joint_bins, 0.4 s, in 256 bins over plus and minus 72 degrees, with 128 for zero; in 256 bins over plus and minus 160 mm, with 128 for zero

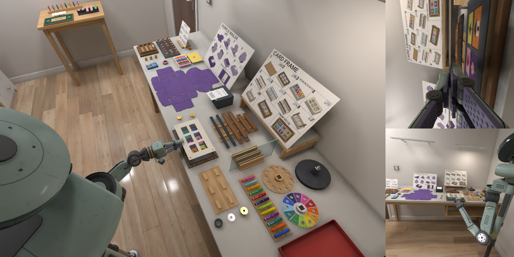R joints -113 48 112 139 -88 -24 -51, 659 -50 55, 74 -68 0, 0 0 -100, 1. Torso joints 617. Base. Camera 140 -405 920, 56 30 -77, 43 -90 -4

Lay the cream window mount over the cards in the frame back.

127 128 129 128 127 128 130 1 128 128 128 128
